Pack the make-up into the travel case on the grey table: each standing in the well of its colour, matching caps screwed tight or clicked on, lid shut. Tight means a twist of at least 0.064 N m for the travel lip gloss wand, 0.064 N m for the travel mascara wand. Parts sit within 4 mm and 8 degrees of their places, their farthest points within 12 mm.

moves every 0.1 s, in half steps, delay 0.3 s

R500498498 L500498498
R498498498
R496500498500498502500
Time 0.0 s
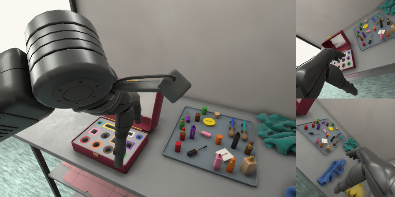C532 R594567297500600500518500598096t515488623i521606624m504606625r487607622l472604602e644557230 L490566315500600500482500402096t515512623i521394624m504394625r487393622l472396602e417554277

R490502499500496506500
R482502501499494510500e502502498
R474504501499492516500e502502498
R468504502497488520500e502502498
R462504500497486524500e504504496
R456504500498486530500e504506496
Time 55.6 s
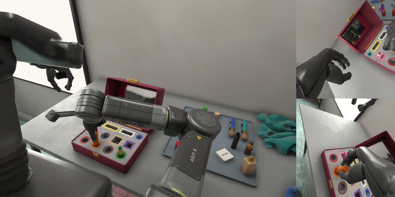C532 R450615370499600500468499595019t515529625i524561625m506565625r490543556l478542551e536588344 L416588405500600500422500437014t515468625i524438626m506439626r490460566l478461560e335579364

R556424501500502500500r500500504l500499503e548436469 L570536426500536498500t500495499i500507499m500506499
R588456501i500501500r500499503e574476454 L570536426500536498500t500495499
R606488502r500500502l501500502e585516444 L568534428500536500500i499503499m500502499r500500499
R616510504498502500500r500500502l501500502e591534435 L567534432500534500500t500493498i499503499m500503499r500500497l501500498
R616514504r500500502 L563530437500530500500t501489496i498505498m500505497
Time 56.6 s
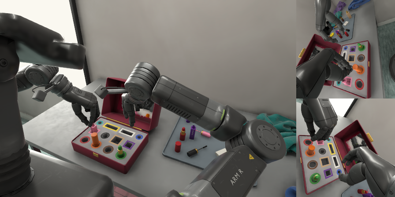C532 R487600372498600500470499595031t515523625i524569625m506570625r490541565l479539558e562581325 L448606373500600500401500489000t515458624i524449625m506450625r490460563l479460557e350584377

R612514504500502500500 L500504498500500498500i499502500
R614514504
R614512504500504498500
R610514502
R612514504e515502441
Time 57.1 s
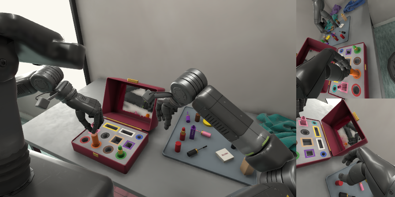C532 R517604374499600500472500596031t515523625i524569625m506570625r490540566l479539560e575588303 L450609370500600500400500494000t515458624i524449625m506449625r490459560l479460555e353586378

R612514504502502500500e511500447
R612512504e508500458
R614514504500502498500e504502470
R612512504500504498500
R608512504
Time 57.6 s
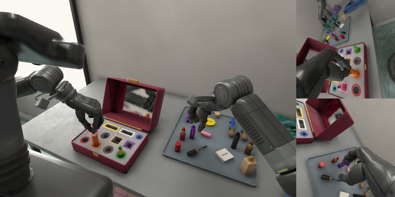C532 R546608375499600500474500597031t515523625i524569625m506570625r490540566l479539560e580590287 L450609370501600500400501493000t515458624i524449626m506449625r490459560l479460555e352586378

R602512503
R588510503
R572508502500502498500
R552504501
R536502500
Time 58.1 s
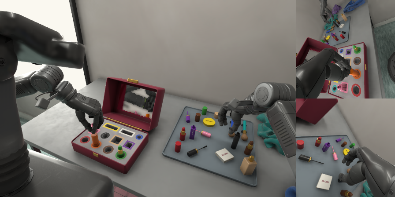C532 R575612376499600500476500597031t515523625i524569625m506570625r490540566l479539560e581591281 L450609370500600500400500493000t515458624i524449626m506449625r490459560l479460555e352586378

R516498499
hold
R498496500
hold
hold
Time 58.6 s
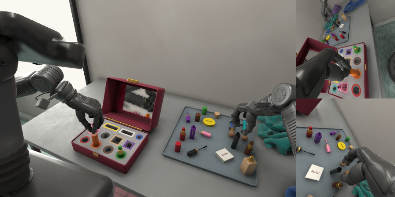C532 R586613377500600500476500597031t515523625i524569625m506570625r490540566l479539560e580591283 L450609370500600500400500493000t515458624i524449626m506449625r490459560l479460555e352586378

hold
hold
R494496498
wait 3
R498510500 L498506500
R496522500 L496514500
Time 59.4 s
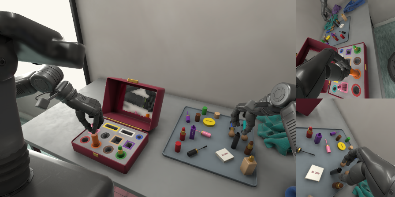C532 R585613377500600500477500597031t515523625i524569625m506570625r490540566l479539560e580591283 L450609370500600500400500493000t515458624i524449626m506449625r490459560l479460555e352586378

R496534500 L496518500
R498534500 L498516498
R498530498 L498516498
R498522498 L498514500
R498512498 L496520500t501493498i499503499m499503499
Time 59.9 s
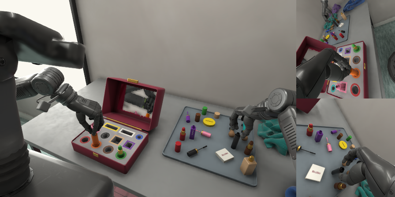C532 R585619377500600500477500597031t515523625i524569625m506570625r490540566l479539560e580593282 L450612370500600500400500493000t515458624i524449626m506449625r490459560l479460555e352588378

L496524500t501489496i498505498m499505498r500499498l500499499
Ll500499498
Lr500499497
Ll500499498
hold
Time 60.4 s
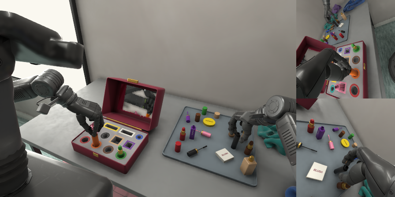C532 R585623377500600500477500597031t515523625i524569625m506570625r490540566l479539560e580594281 L450613370502600501400502493000t515458624i523450626m506451624r490459559l478459554e351589377

R498496502 L496524500r499499498l500499498
hold
hold
R498496504
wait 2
R500498502
hold
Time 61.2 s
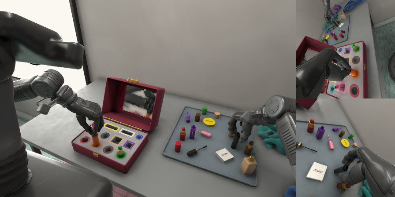C532 R585623377500600500477500597031t515523625i524569625m506570625r490540566l479539560e580595281 L450613370502600501400502493000t515458624i523449626m506451624r490457556l478458551e351589377

hold
Rt500506500i500496500m500495500 L496528500
R498500502 L496530500
Rt500506500i500495500m500495500 L496532500
Rt500505500i500495500m500495500 L496534502
R498500502t500505500i500495500m500495500
Rt499505500i500495500m500495500
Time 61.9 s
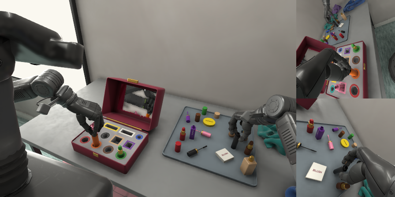C532 R585623377500600500477500597024t515527625i524567625m506566625r490540566l479539560e580595282 L450613370502600501400502493000t515458624i523449626m506451624r489457556l478458551e351589377

Rt499501500i500495500m500495500
Rt500503499i500499500m500499500
Rt501509497i500499499m500498498r500500499l500500499
Rt501514496i499498499m500497498r500500497l501500497
Rt501514496i499495498m500495497
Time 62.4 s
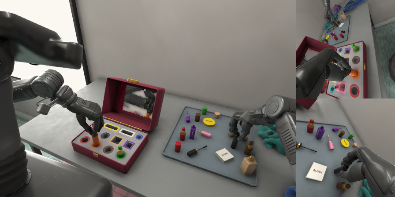C532 R585623377500600500477500597014t515531625i524560626m506560626r490540566l479539560e580595282 L450613370502600501400502493000t515458624i523450626m506451624r489457556l478458551e351589377

Rt501512496i499494498m500494497r500500497l501501497
Rt501511497r500500497l501501497
R500500502r500500497
hold
Rm500494498r500500497l500500498
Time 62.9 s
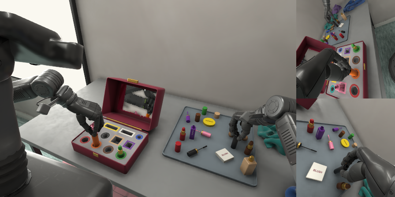C532 R585623377500600500477500597012t516534624i524561625m506561625r490540563l479539557e580595282 L450613370502600501400502493000t515458624i523450626m506451624r489457556l478458551e351589377

R498500504
hold
Rr500501498l500501498
R498490502 L496530500t501492497i500503498m500501499r500500501l501501501
R498474502e502486502 L496522500t501503500i501494500m501492501r500501504
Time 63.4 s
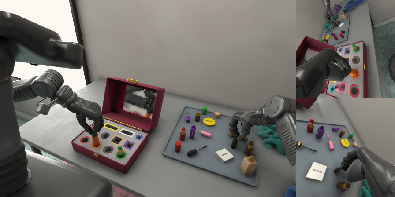C532 R585623377500600500477500597012t516534625i524560625m506561625r490540559l479540553e580595281 L450613370502600501400502493000t515458624i523450626m506451624r489457556l478458551e351589377

R480462503r499501499l500501499 L496508500t500514501i501484501m501482501r501502509l501503505
R452462504 L496494500t500518501i501483501m500481501r500501506l501502508
R420470504500498500500 L496480500t500521502i502480501m500483501e502482502
R400474503r500502499 L494466502500498500500t500509500i500487499m500492500r500500502
R386478502500498500500 L483462511500492500500i499496500m500498500r500500502
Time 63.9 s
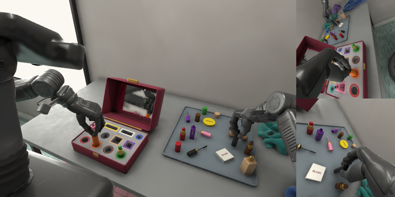C532 R584619378500600500477500597012t516534625i524560625m506561625r490541557l478541551e581593282 L450613370501600500400501493000t515459623i523447624m506444624r490459560l479459553e352589378

R382480502 L467464530500484500500t500499500i499501500m500501500
R382484504498496502500e494494532 L452468547500476500500r500501501
R382484504 L441466559500470500500i500502500r500501501
R382482504 L433462566500466500500
R382482504500498500500 L430460570500466500500
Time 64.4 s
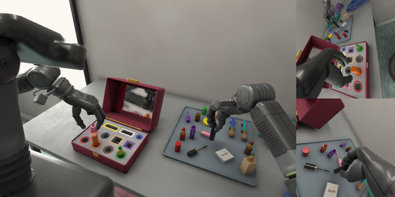C532 R559613379500600500475500597012t516534625i524560625m506561625r490543556l478542551e580592285 L447606373500600500401500488034t515477624i524428625m506429625r490459565l479461559e349584376

R384482504500496500500 L430458572500464500500
R384482504 L432460570500464500500
R386482504498498502500 L433462566502466502500
R384482504498496502500e462482580 L435462563502466502500
R384482504 L443466557500470502500
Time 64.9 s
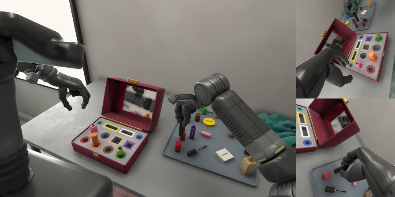C532 R529609380500600500473500596012t516534625i524560625m506561625r490543556l478542551e577591298 L430596391501600500409500459032t515477625i524430625m506429625r490460566l479461559e338581368

R384482502500498500500 L452470549500476500500
R384482502500498500500 L464478536502480500500
R384480504500496500500 L475484525502486500500
R386480504 L487488513500492502500
R386482502 L494492504
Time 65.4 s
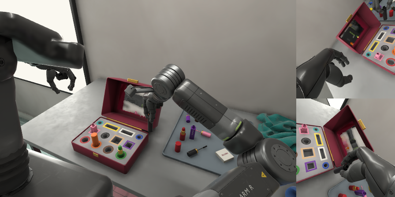C532 R499604381499600499471501596012t516534625i524560625m506561625r490543556l478542551e566587319 L414587407500600500423500436032t515477625i524430625m506429625r490460566l479461559e335579364

R388486502500498502500e419472562
R390492502500496502500
R414512500
R452540498
R484554499
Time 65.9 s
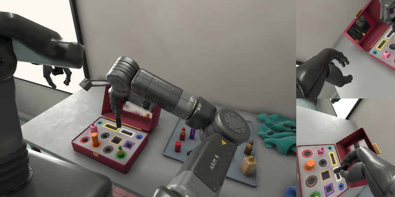C532 R468600383500600498468502595012t516534625i524560625m506561625r490543556l478542551e547581338 L410585411500600500428500430032t515477625i524430625m506429625r490460566l479461559e335579364

R500544498
R502528498
hold
hold
hold
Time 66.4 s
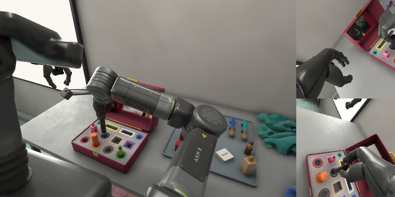C532 R456609383499600498467502594012t516534625i524560625m506561625r490543556l478542551e538584343 L411585411500600500428500431032t515477625i524430625m506429625r490460566l479461559e335579364

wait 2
L502498498
R504498496 L504498498
R504498494t502512496
R504498494 L504498498
hold
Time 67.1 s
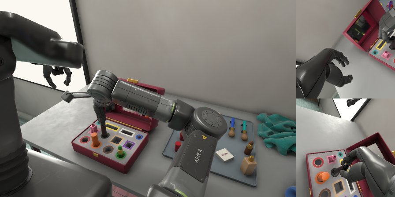C532 R456610383499600498467502594012t516534625i524560625m506561625r490543556l478542551e538585343 L411585411500600500428500431032t515477625i524430625m506429625r490460566l479461559e335579364

Rt501509498
Rt501508498i499496499m500495498
hold
R502498498504500498500r500500501
R502502498508500496500
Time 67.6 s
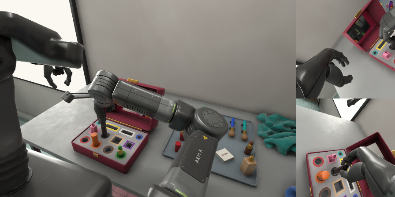C532 R456610383499600498467502594012t516533625i524560625m506560625r490543556l478542551e539585343 L411585411500600500428500431032t515477625i524430625m506429625r490460566l479461559e335579364

R502506498510500495500
R502508498508502496500
R502510498506502498500
R500512498
R502518496
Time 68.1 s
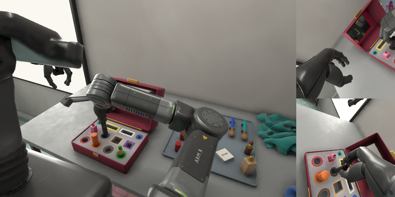C532 R457611383502600503467498595012t517533625i524561625m507560625r490543556l478542551e539585343 L411585411500600500428500431032t515477625i524430625m506429625r490460566l479461559e335579364

R502524496
R502532498t500511497i499496499r500500499
R502534500t499512497i499495499
R502528498t498512496
Rm499495498
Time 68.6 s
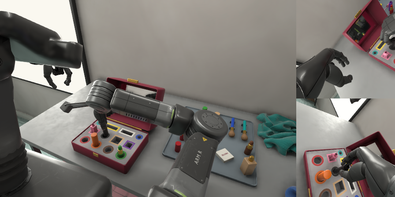C532 R456615383502600505468496595012t518533625i524560625m507560624r490543556l478542551e539587343 L411585410500600500428500431032t515477625i524430625m506429625r490460566l479461559e335579364

Ri500498499m499494498
R504510498t498510497
hold
R504506498
R504496498e502490500
R504482498t497509497
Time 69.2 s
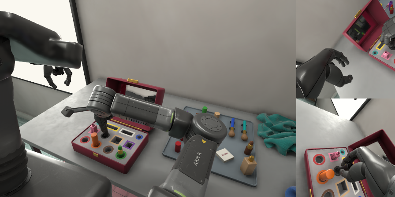C532 R456619383502600506468495595009t518535624i524558625m506561624r490543556l478542551e539590342 L411585411500600500428500431032t515477625i524430625m506429625r490460566l479461559e335579364

R504468498
R502458498t497505498i500499500m500494498
R500464498
R500474498
Ri499500500
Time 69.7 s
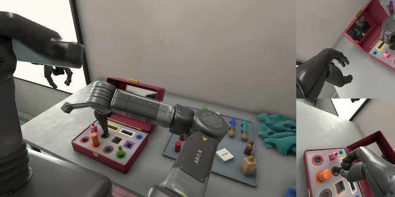C532 R457614383502600505468496595010t516535624i524558625m506562625r490543556l478542551e539587342 L411585411500600500428500431032t515477625i524430625m506429625r490460566l479461559e335579364

R502494498
hold
hold
hold
R500502496506500502500
R500504496510500501500
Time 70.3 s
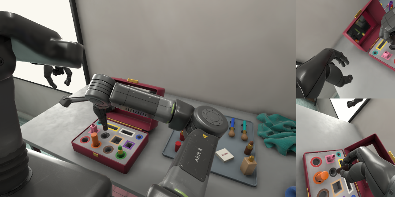C532 R457610383502600505468496595011t515534624i523558625m506562625r490543556l478542551e539584343 L411585411500600500428500431032t515477625i524430625m506429625r490460566l479461559e335579364

R500508496508498502500
R500510496506498502500
R500512498
R502514498
R502520498
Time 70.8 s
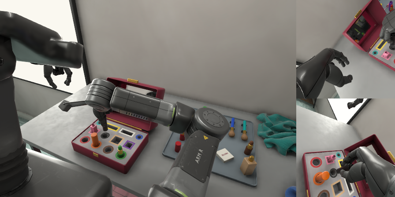C532 R456612383501600510467491594011t515534624i523558625m506562625r490543556l478542551e540585342 L411585411500600500428500431032t515477625i524430625m506429625r490460566l479461559e335579364

R502524496
R502526498
R502522498
R500516498
Rt498507498m500492497
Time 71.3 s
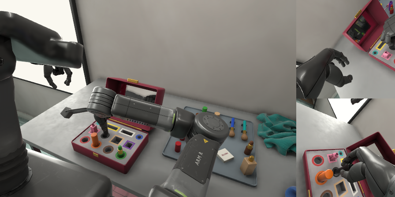C532 R456617383501599511467490594011t515534624i523558625m506562625r490543556l478542551e540589342 L411585411500600500428500431032t515477625i524430625m506429625r490460566l479461559e335579364

Rt498508498i500498499
Rt499509498
R504506498
Rt499505499i500499500m500496499
R504508498t500500499i500501500m500499500
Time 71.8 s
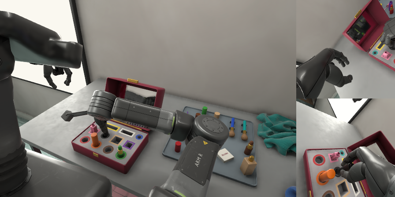C532 R456619383501599511467489594010t515535624i523558625m506561625r490543556l478542551e540591342 L411585410500600500428500431032t515477625i524430625m506429625r490460566l479461559e335579364

Rt500499500i500501500m500501500
Rt500498500i500502500m500502500
R502490498t500498500i500503500m500502500
R500470496t500497500i500503500m500503500
R502448496t500494500i500507501m500505500r500500503l500499503e498466504
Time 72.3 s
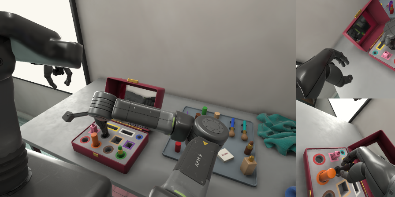C532 R456620383501599511467490594013t516533624i523559625m506563625r490543556l478542551e541591341 L411585411500600500428500431032t515477625i524430625m506429625r490460566l479461559e335579364

R508432498500502500500i500506501m500503500r500499504e498456504
R534436496500506502500r500498507l501498506e519462489 Le496496496
R572458492498510502500i500502500m501501500l500499503
R601482487498514502500r500501503
R613500486498516500500i500501500r500500502l500500502
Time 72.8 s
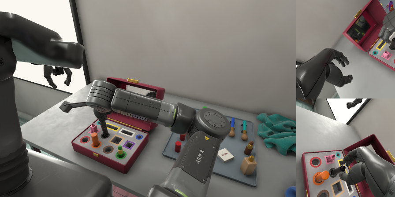C532 R457610383501599511468490594025t515527624i523566625m506567625r490542559l478541553e540586342 L411585411500600500428500431032t515477625i524430625m506429625r490460566l479461559e335579364

R614506488498518500500r500500502
R614508488496518500500
R612508488496516500500r500499501l501500502
R614508488498516500500t500499500r500499501e562508417
R614506488498516500500e560504413
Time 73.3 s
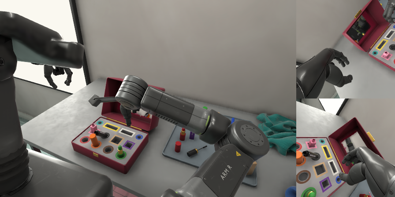C532 R484607380501600509482491598027t515526624i523568625m507568625r490541565l478539558e557585329 L411585411500600500428500431032t515477625i524430625m506429625r490460566l479461559e335578364

R613508486498518502500
R614508488498518502500
R614508488498516500500
R614508488498516500500
R612508488498516500500
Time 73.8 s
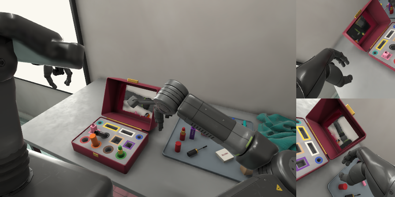C532 R513610378501600507497493600028t515526624i523568625m507568625r490540566l479539559e573588307 L411585411500600500428500431032t515477625i524430625m506429625r490460566l479461559e335578364

R614506488496518500500
R614506488498518500500e513492435
R612508488498516500500
R612508488498516500500
R614508488498518502500
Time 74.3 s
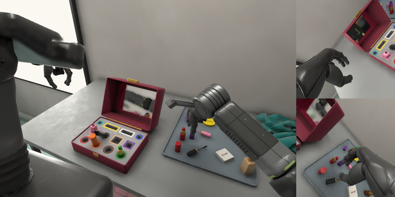C532 R543612375501600504512496599028t515525624i523568625m507568625r490540566l479539559e580589287 L411585411500600500428500431032t515477625i524430625m506429625r490460566l479461559e335578364

R612506488498518502500
R610508488498516500500
R608506488498516500500
R596506489498514500500
R582504490498512500500
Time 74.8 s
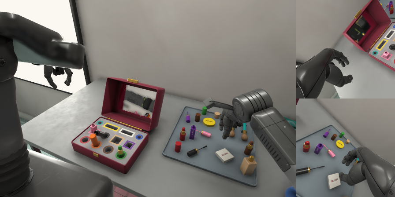C532 R572615372500600502527498596028t515525624i523568625m507568625r490540566l479539559e582588274 L411585411500600500428500431032t515477625i524430625m506429625r490460566l479461559e335578364

R564504493500510498500
R544500496500508498500
R526500497
R510498497500502500500
hold
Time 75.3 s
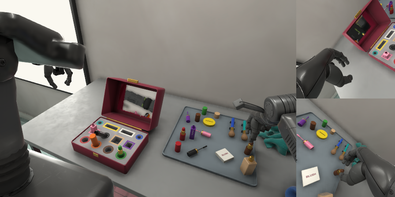C532 R594617370500600500537500593028t515525624i523568625m507568625r490540566l479539559e582589272 L411585411500600500428500431032t515477625i524430625m506429625r490460566l479461559e335578364

hold
hold
hold
R496496498
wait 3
R498512500e500496498
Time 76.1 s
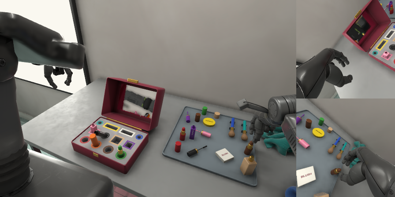C532 R596617370500600500538500592028t515525624i523568625m507568625r490540566l479539559e582589272 L411585410500600500428500431032t515477625i524430625m506429625r490460566l479461559e335578364

R500528500
R500538500
R500544498
R498536498
R498526498
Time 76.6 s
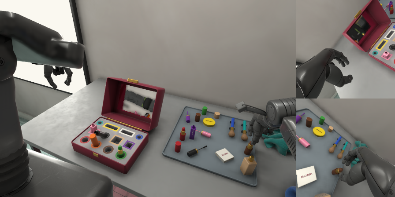C532 R596620370500600500538500592028t515525624i523568625m507568625r490540566l479539559e582588271 L411585410500600500428500431032t515477625i524430625m506429625r490460566l479461559e335578364

R498514498
hold
hold
hold
Rt500504500i500495500m500495500
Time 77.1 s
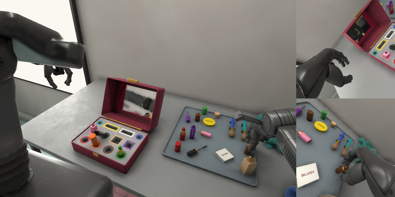C532 R596628370500600500538500592028t515525624i523568625m507568625r490540566l479539559e582590270 L411585410500600500428500431032t515477625i524430625m506429625r490460566l479461559e335578364

R500498500
Rt500504500i500495500m500495500
Rt500504500i500495500m500495500
R498498498i500495500m500495500
Rt499503500i500495500m500495500
Rt499503500i500494500m500495500
Rt500499500i500494500m500499500
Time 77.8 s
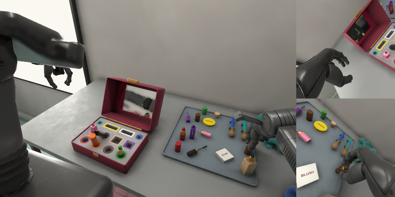C532 R596628370500600500538500592017t516530624i523562626m507562625r490540566l479539559e581590270 L411585411500600500428500431032t515477625i524430625m506429625r490460566l479461559e335578364

Rt500502499i500499499m500499499
Rt501508498i499498498m499497498r500500499l500500499
Rt501511497r500500497l500500497
R498488498t501509498i499497499
R498472498m500496499r500500497l501500497
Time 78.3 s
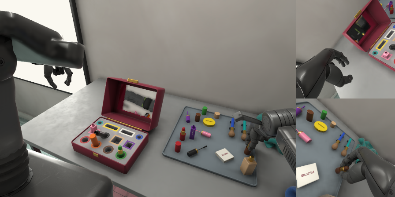C532 R596628370500600500538500592012t515530624i524555626m507558625r490540566l479539559e581590270 L411585410500600500428500431032t515477625i524430625m506429625r490460566l479461559e335578364

R484462499i499496499r500500497
R458462498t500506498l500501498
R428470496m500496498r500500497l500500498
R406476495500502500500
R394480496t501508498i499496498m500496498r500501497l500501498
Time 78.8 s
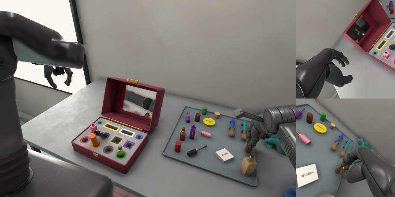C532 R595624370500600500538500592010t515533624i524557626m506558626r490540562l479539556e582589270 L411585410500600500428500431032t515477625i524430625m506429625r490460566l479461559e335578364

R388480496498502500500t501510497i499495498m500496498l500501498
R388480496t501511497m500495498e500496534
R390482496498502500500r499501499l500501499e498494544
R390482494r499501499l500501499
R386482494
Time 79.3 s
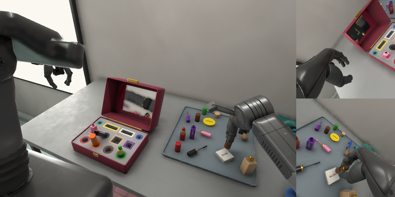C532 R571618369500600500540500592009t515533624i523556625m506557625r491541558l479541552e582589272 L411585410500600500428500431032t515477625i524430625m506429625r490460566l479461559e335578364

R388482494
R388482496498502500500t500510497r500502499
R390482496e475490593
R390482494e467486596
R390482494e461472596
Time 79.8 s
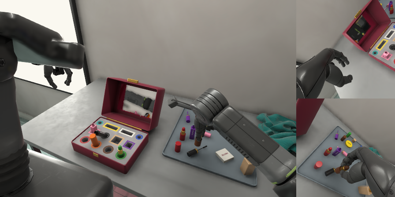C532 R543614368500600499541500591009t515533624i523557625m507558625r490542557l478542551e580589286 L411585411500600500428500431032t515477625i524430625m506429625r490460566l479461559e335578364

R388480494500502500500e455446594
R390482494e446422587
R388480494498502500500e436408581
R390482494e428402572
R390480494e415396562
